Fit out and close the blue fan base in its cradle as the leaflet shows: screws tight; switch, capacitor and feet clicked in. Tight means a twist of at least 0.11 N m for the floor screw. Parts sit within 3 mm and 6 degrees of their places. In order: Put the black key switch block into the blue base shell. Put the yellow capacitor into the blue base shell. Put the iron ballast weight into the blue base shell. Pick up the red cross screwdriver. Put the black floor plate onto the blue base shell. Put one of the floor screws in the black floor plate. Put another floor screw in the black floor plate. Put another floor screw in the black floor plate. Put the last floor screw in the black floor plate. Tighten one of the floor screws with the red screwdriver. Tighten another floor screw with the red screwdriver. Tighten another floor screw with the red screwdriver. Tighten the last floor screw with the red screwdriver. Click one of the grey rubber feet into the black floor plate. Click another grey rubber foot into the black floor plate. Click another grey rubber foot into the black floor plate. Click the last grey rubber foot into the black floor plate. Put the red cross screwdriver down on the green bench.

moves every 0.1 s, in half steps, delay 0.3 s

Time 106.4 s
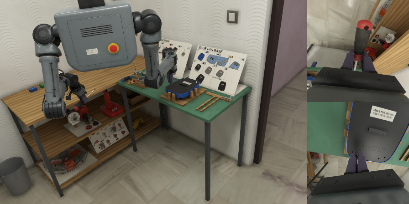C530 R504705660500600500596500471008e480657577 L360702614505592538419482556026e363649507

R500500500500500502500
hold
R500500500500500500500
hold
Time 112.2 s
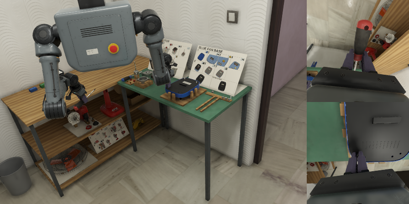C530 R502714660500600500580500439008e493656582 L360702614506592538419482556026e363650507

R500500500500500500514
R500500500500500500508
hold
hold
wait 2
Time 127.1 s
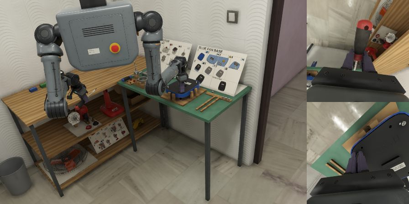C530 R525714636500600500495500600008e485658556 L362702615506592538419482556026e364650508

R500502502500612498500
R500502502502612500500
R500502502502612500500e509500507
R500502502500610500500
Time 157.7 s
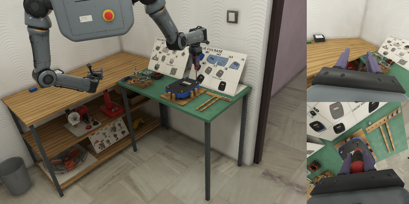C530 R555679668500600500547500412030e520610595 L382667657494506600600500506049e346620541

hold
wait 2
R500506500
R502514500500504500500
R502510498500524500500
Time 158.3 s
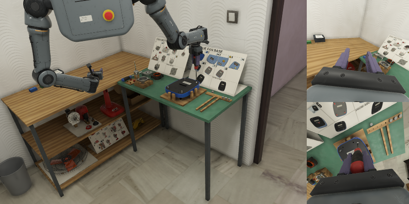C530 R555679669500600500548500412030e520610595 L382667657494506600600500506049e346620541

R500506500500548500500
R498506500500576500500
R498506498500600500500
R496506498502610500500
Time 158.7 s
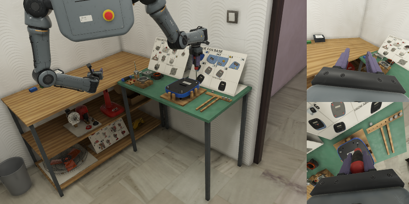C530 R555680669500600500537500407030e519610595 L382667658494506600600500506049e346620541

R496506498502612500500
R498506500502612500500
R498506500502612500500
R498506500502612500500
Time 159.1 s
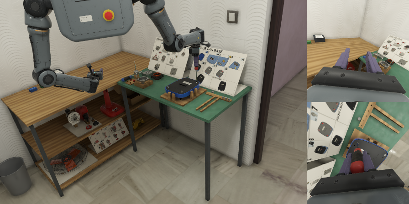C530 R555680669500600499475499403030e514613594 L382667658494506600600500506049e346620541

R498506500502610500500
R500506500502610500500
R500506500504612500500
R500506500504612498500
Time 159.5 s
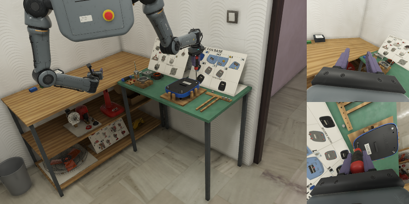C530 R555681669500600499411500454030e509615593 L382667658494506600600500506049e346620541

R498506500502612498500
R500506500502612500500
R500506500502612500500
R500506500502612498500
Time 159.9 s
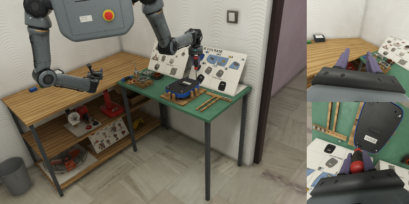C530 R555681669500600499410500544030e505615594 L382667658494506600600500506049e346620541

R500506498502612498500
R500506498502612500500
R500506500502612500500e488484537
R500506500502612498500
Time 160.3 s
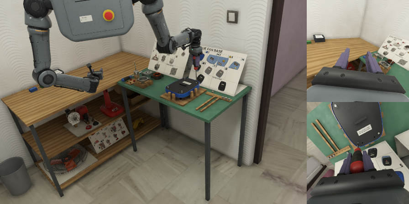C530 R555681669500600499473501596030e504614598 L382667658494506600600500506049e346620541

R498506498500610498500
R498506498500610498500
R500506498502612500500
R498506498502612500500
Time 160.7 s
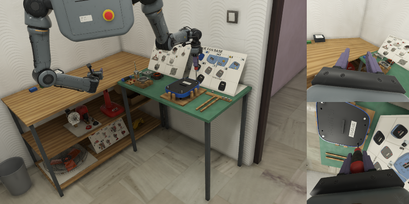C530 R555681669500600499554501584030e502610606 L382667658494506600600500506049e346620541

R498506500500612498500
R498506500500612498500
R498506498502612500500
R498506498502612500500e485480527
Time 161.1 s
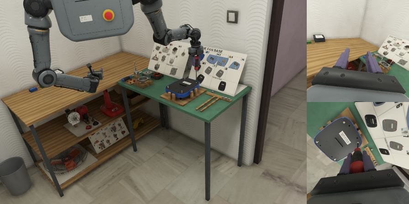C530 R555681669500600500599500517030e499604616 L382667658494506600600500506049e346620541

R496506498500608500500
R496506498500588500500
R496506498500562500500
R498506498502534500500
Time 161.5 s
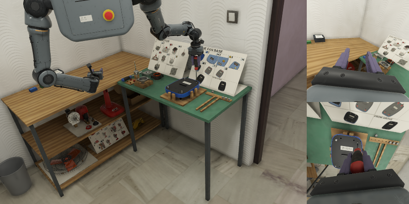C530 R555681669500600500584500446030e497599622 L382667658494506600600500506049e346620541

hold
R498506500500502500500
hold
hold
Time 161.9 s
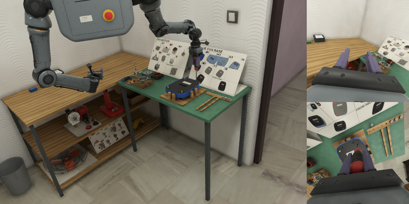C530 R555681669500600500549500413030e496596625 L382667658494506600600500506049e346620541

R496498500
R496490500502496500500
R498490500500476502500
R502496500500452502500
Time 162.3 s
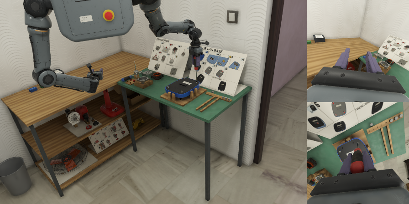C530 R555681669500600500548500412030e496596626 L382667658494506600600500506049e346620541

R502500500500422500500e508520479
R500500500500398500500
R500500498500390500500
R502498500502388500500
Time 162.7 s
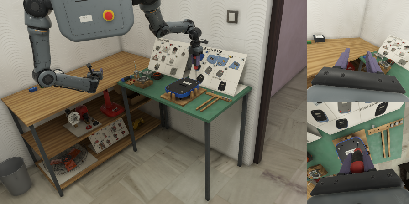C530 R555680669500600500564500423030e496597625 L382667658494506600600500506049e346620541

R500500500502388500500e512530461
R500500500500388500500
R500500500500388500500
R500500500500388500500
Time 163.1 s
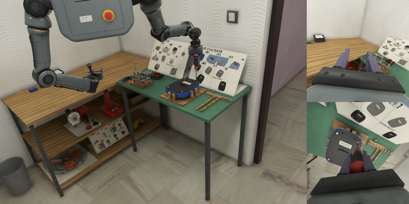C530 R555680669500600500600500503030e499604616 L382667658494506600600500506049e346620541

R500500500500388500500
R500500500502388502500
R500500500502388502500
R502500500500388500500
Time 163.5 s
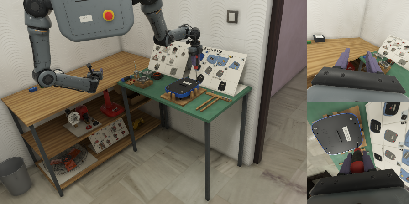C530 R555680669501600499563500578030e502610607 L382667658494506600600500506049e346620541

R502500500500390500500
R502498500502390500500
R500500500502388500500
R500500500500388500500
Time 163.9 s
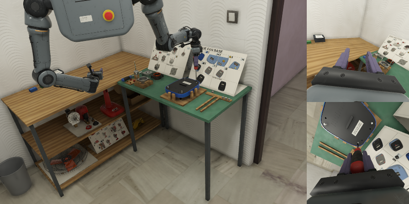C530 R555680669500600499482501598030e504614599 L382667657494506600600500506049e346620541

R500500500500388500500
R502498500500390500500
R500500500500390502500
R500500500500392502500
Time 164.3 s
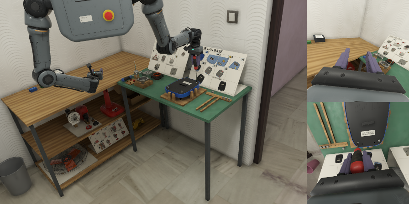C530 R555680669500600500414501551030e505616594 L382667657494506600600500506049e346620541

R500500500502412500500
R500500500502436500500
R500500500500466500500
R500498502
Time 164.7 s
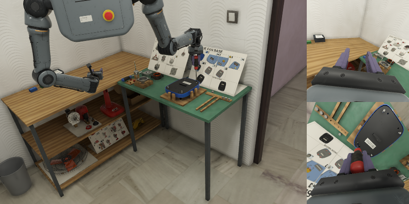C530 R555680669500600499402500480030e506616593 L382667658494506600600500506049e346620541

hold
hold
hold
hold
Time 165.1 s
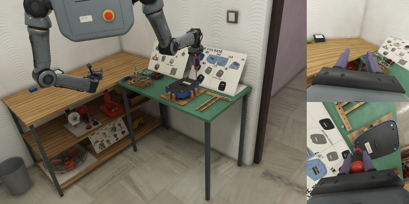C530 R555680669500600500412500452030e507616592 L382667657494506600600500506049e346620541

R500500500
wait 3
R500500498
R502508498
R500514498500504500500
R500510500500520500500
R500506500500544500500
R500506500500570500500
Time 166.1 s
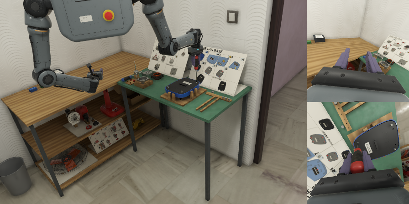C530 R555681668500600500412500452030e507616592 L382667658494506600600500506049e346620541

R500506500500588498500
R500506500502580498500
R502506498502562500500
R502506498502552500500
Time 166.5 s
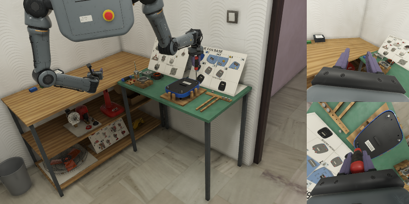C530 R555681669500600499402499482030e506616593 L382667658494506600600500506049e346620541

R500506500500548498500
R500506500500546498500
R502506498502544498500
R502506498502528498500
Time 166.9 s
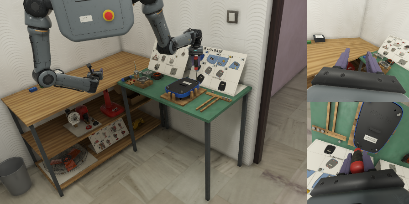C530 R555681669499600499407500536030e505615595 L382667658494506600600500506049e346620541

hold
hold
hold
R500506500500520498500
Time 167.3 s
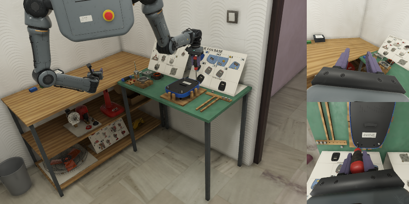C530 R555681669499600500418500558030e504615596 L382667658494506600600500506049e346620541

R500506498500540498500
R500506498502546498500
R502506498502546498500
R502506498500546498500
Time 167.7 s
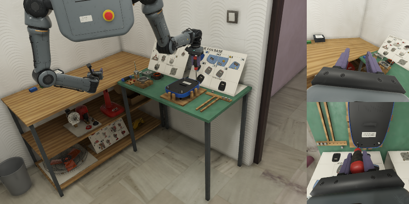C530 R555681669500600499425500566030e504615596 L382667658494506600600500506049e346620541

R502506498500546498500
R500506498502548498500
R500506498500548498500
R500506498500546498500
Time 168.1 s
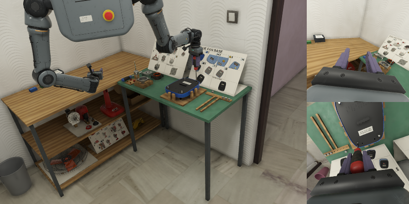C530 R555681669499600499451500587030e504614598 L382667658494506600600500506049e346620541

R500500500500500500500
hold
hold
hold
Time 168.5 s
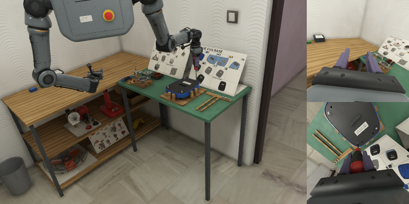C530 R555681669500600500478500598030e503614600 L382667658494506600600500506049e346621541

hold
R500500498500502500500
R500504500500512500500
R500506500500522500500
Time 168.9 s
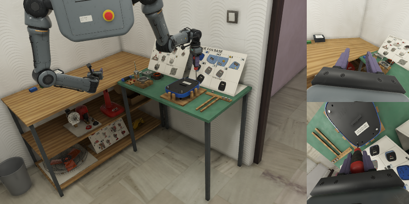C530 R555681669500600500471500596030e503614599 L382667658494506600600500506049e346620541

R500506498500526500500
R498506498500526500500
R498506498500520500500
hold
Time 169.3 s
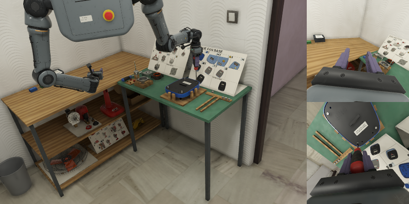C530 R555681669500600499481500598030e503613600 L382667658494506600600500506049e346620541

hold
R498504496500492500500
R498502498500480500500
R498494498498482500500
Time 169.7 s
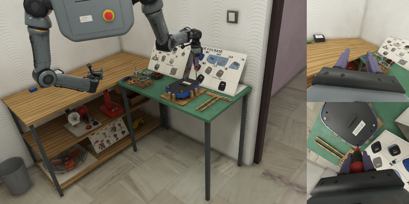C530 R555681669500600500490500599030e503613601 L382667658494506600600500506049e346620541

R498486498
R500488498
hold
hold
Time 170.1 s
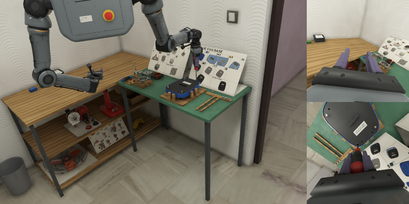C530 R555681669500600500480500598030e503614600 L382667658494506600600500506049e346621541

hold
R500472500500498500500
R496448500500490500500
R480452498500454500500
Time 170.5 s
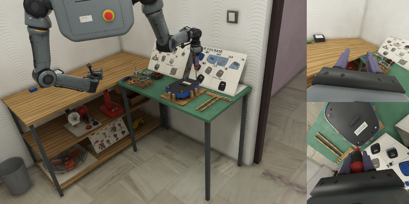C530 R554679669500600499479501598030e504614599 L382667657494506600600500506049e346620541

R462470494500418502500
R453486491500402502500
R452496493502398502500
R452500493502398502500
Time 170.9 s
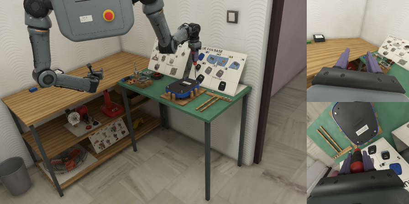C530 R550670668500600499448501585030e506616593 L382667658494506600600500506049e346620541

R453500491500398500500
R455500491500398500500
R454500493500398502500
R454500493500398502500
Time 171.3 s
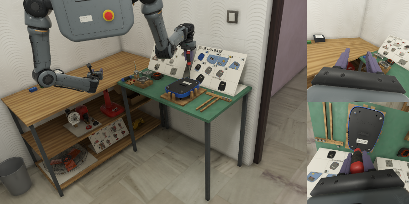C530 R540669666500600500403500524030e500619586 L382667658494506600600500506049e346620541

R454500493502398500500
R455500491502398500500
R452500493500398502500
R454500493500398502500
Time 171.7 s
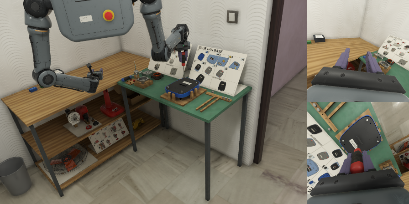C530 R530670665500600500414500448030e494621582 L382667658494506600600500506049e346620541

R454500493500398500500
R455500491500398500500
R452500493500398500500
R454500493500400500500
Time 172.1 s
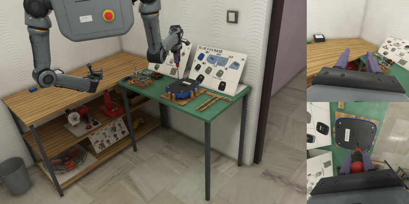C530 R521669663500600500467500406030e490621580 L382667658494506600600500506049e346620541

R454500493500400502500
R456500494500404502500
R460500494500414500500
R470504495500436500500
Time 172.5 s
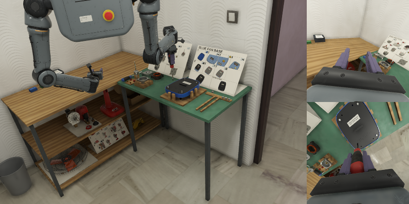C530 R509670662500600500551500414030e483621579 L382667657494506600600500506049e346620541

R482510498500458500500
R492508499500480500500
R498502498500494500500
hold
